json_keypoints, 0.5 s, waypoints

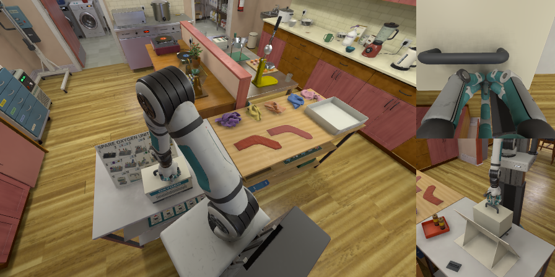R 443 58 195, 0 0 -100, -94 -35 0, 20, tips 0 -16 146, 16 -5 146, 10 15 146, -12 15 147, -17 -6 146. Base. Camera 4 141 1017, 50 -40 -77, -62 -79 0
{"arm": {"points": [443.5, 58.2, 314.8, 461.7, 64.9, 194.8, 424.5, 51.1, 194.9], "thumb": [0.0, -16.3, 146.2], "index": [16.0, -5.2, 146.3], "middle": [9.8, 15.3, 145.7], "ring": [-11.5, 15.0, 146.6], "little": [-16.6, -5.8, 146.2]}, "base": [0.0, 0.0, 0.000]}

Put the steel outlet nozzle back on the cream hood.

{"arm": {"points": [441.3, 57.8, 324.5, 460.6, 65.4, 204.4, 420.8, 49.4, 204.6], "thumb": [0.0, -18.6, 146.4], "index": [17.1, -5.3, 146.4], "middle": [9.8, 16.4, 145.7], "ring": [-11.9, 16.0, 146.8], "little": [-17.8, -5.9, 146.3]}, "base": [-0.2, 0.1, 0.000]}
